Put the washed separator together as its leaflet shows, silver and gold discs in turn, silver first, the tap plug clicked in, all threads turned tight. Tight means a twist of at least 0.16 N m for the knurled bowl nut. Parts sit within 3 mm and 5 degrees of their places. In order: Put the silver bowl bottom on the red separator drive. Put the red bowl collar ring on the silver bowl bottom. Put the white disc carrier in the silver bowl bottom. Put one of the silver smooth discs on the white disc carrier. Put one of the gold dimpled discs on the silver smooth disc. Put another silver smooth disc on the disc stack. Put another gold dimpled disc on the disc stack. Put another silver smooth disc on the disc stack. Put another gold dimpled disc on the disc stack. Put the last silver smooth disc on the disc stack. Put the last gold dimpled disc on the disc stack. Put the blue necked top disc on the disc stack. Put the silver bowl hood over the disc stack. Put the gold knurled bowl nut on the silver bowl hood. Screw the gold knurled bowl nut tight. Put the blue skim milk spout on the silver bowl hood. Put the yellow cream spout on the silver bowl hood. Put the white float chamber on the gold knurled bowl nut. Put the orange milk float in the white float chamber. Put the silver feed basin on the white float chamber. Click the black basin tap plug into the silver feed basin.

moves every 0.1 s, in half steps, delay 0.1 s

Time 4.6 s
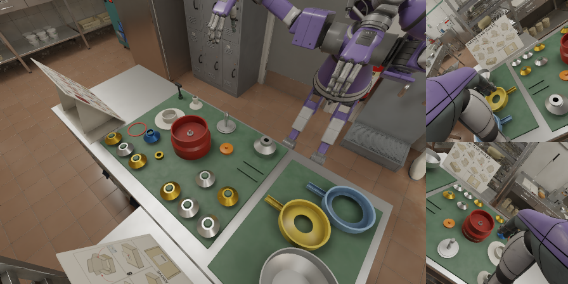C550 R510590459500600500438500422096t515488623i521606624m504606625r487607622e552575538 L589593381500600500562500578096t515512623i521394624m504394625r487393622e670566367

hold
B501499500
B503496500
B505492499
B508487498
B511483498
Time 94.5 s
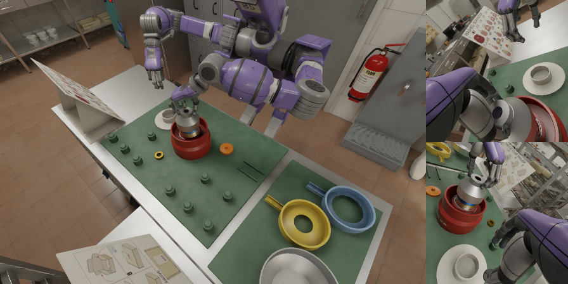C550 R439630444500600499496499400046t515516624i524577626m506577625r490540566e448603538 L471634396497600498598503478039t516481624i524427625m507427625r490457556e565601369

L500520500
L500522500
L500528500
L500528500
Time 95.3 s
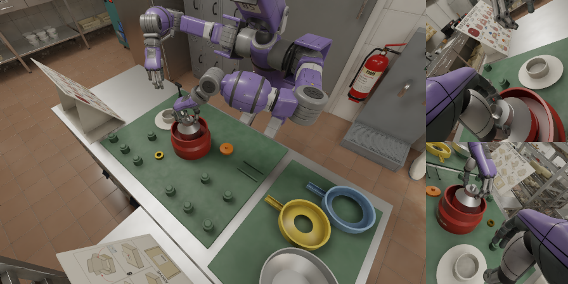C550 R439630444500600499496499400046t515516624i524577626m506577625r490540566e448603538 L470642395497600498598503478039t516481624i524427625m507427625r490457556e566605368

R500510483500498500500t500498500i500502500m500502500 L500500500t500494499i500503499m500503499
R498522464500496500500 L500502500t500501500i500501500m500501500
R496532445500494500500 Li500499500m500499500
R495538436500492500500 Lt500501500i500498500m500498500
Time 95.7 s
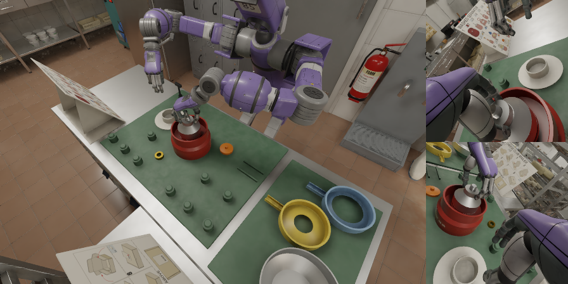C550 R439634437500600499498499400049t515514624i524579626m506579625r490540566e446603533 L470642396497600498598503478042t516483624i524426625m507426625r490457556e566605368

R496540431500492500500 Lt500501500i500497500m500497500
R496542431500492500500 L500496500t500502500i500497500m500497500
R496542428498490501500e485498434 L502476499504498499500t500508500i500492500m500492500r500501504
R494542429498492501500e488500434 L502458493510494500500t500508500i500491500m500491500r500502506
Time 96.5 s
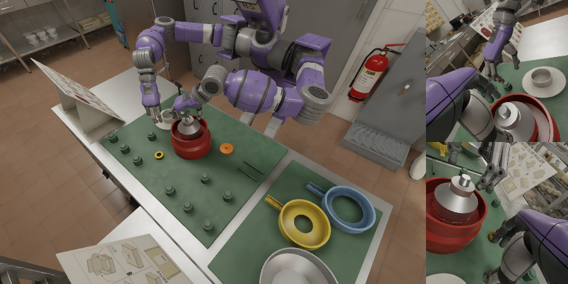C550 R437651408501600500511500401050t515514624i524579626m506579625r490540566e441604505 L473636392498598522600504494062t515492624i524415625m507415625r490460564e570606367

R496540428498492501500 L517500470549470498500r500500502
R497540430498492501500 L518502471548470501500
R494542429500492503500 L520502470548470504500e554532489
R496542428501492502500 L520504470548470507500
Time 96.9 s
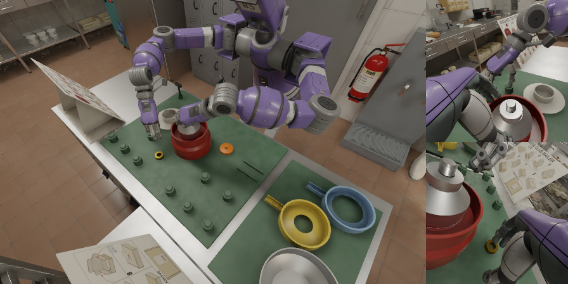C550 R437660393500600500517500401050t515514624i524579626m506579625r490540566e442609489 L476635387489584552599503516063t515492624i524415625m507415625r490460566e579613364

R496540431500492500500e522522419 L520504470547470510500
R496538438498492501500 L521504472547470512500
R496540458 L524504475546470515500
R498538481 L522506476543470518500
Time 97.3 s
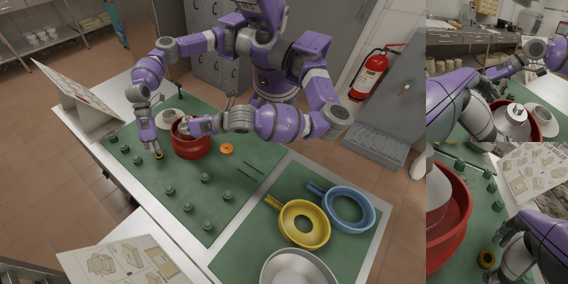C550 R436668381500600500522500402050t515514624i524579626m506579625r490540566e447614475 L480635382469561573592502538063t515492624i524415625m507415625r490460566e591621364

R498522497 L520504477543470520500
L519506478543472520500
L517514482532478516500
L512520489521484512500
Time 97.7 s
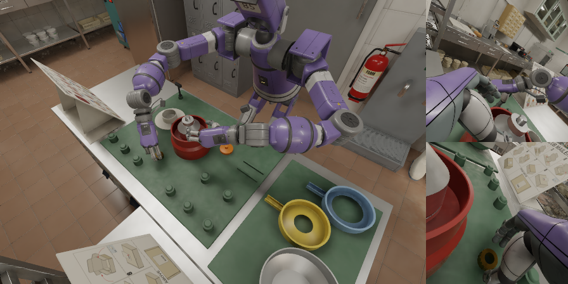C550 R436671380500600500522500402050t515514624i524579626m506579625r490540566e447616474 L483636378447534578583501556063t515492624i524415625m507415625r490460566e602630366

R500500500 L505516494511492504500
L502508499504498502500
hold
hold
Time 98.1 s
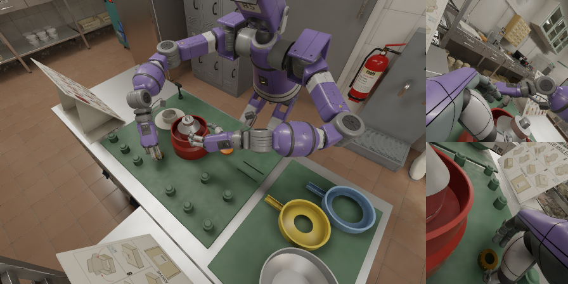C550 R436671380500600500522500402050t515514624i524579626m506579625r490540566e447616474 L484638377444529577581500559063t515492624i524415625m507415625r490460566e604632367

R500514500
R502526499
R502530499
R502520499500498500500
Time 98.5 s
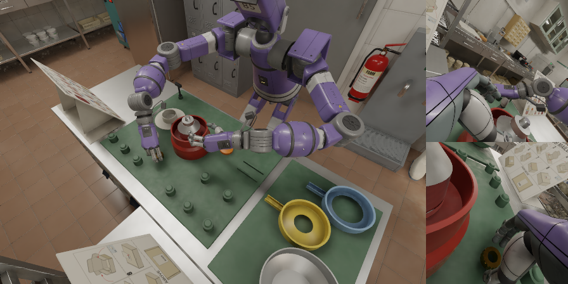C550 R436675380500600500522500402050t515514624i524579626m506579625r490540566e448618474 L484638377444529577581500559063t515492624i524415625m507415625r490460566e604632367

R501512502
hold
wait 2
Rt500506500i500494500m500495500
Rt500512500i500489500m500489500
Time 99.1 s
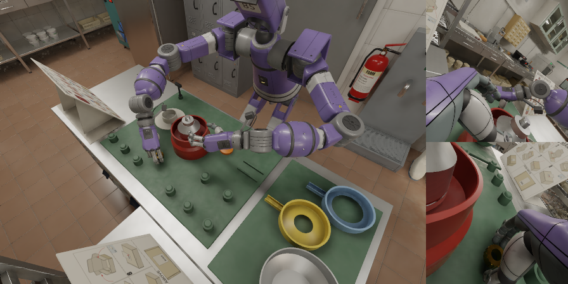C550 R436677380500600500523500403050t515514624i524579626m506579625r490540566e448619474 L484638377444529577581500559063t515492624i524415625m507415625r490460566e604632367

Rt500504500i500498500m500499500
Rt501510498i499496499m500496499r500500499
Rt500502500i500496500m500496500r500500501
Rt500503500i500495500m500495500
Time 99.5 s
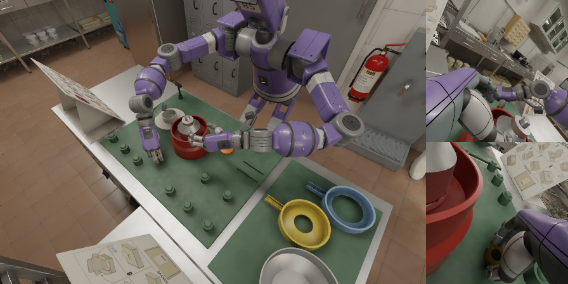C550 R436676380500600500523500403033t515524624i524571625m506573625r490540565e448619474 L484638377444529577581500559063t515492624i524415625m507415625r490460566e604632367

Rt500499500i500501500m500501500r500500501
Rt501508498i499498499m500499499r500500499
Rt502516496i499495498m500495498r500500497
Rt501518495i499491498m500491497
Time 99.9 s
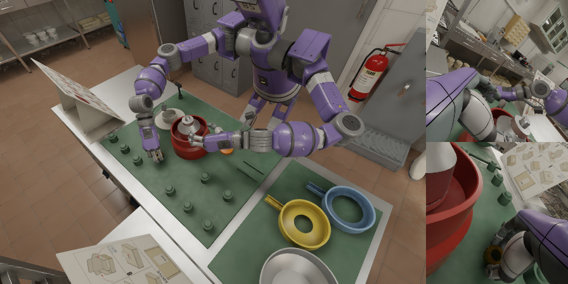C550 R436676380500600500523500403031t515525624i524570625m506571625r490540566e448619474 L484638377444529577581500559063t515492624i524415625m507415625r490460566e604632367

R502488499t501516496i499491498r500500497
R503466500t501516496i499489498m499490497r500500497
R511440504500494500500t501517496i499490498
R524420512500486500500r500500497e492458513
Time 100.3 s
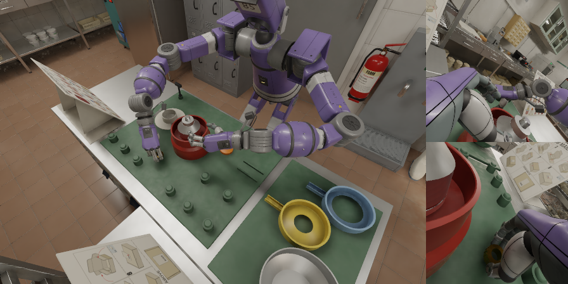C550 R437672380500600500523500403029t515526624i524569625m506570625r490540562e447616474 L484638377444529577581500559063t515492624i524415625m507415625r490460566e604632367

R534410515500480500500m500492498e494454515
R538406517502478499500r500501497e498452514
R542408519502474499500
R548410521500470500500t501516496i499492498r500501498
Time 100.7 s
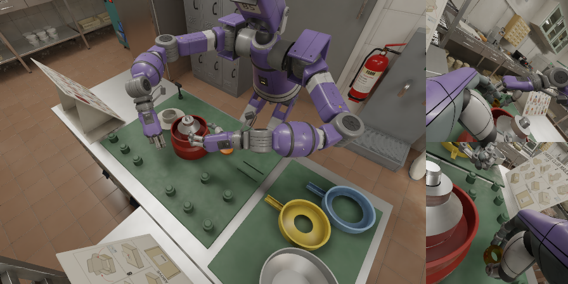C550 R444654384500600500537500407029t515526624i524569625m506570625r490541558e446606477 L484638377444529577581500559063t515492624i524415625m507415625r490460566e604632367

R559418526500466500500t501515496m500493497r500501498
R564426529502462499500i499493498
R571438532502458499500t502514497m500493498r500501499e504472502
R580448533502454499500t502514496r500501499e505474504
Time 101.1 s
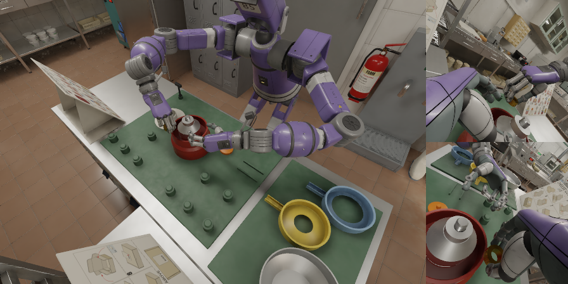C550 R456637389499600500559500419029t515526624i524569625m506570625r490542556e446600479 L484638377444529577581500559063t515492624i524415625m507415625r490460566e604632367

R574464532500458497500t502516496
R556490525500468497500
R534504515500480500500
hold
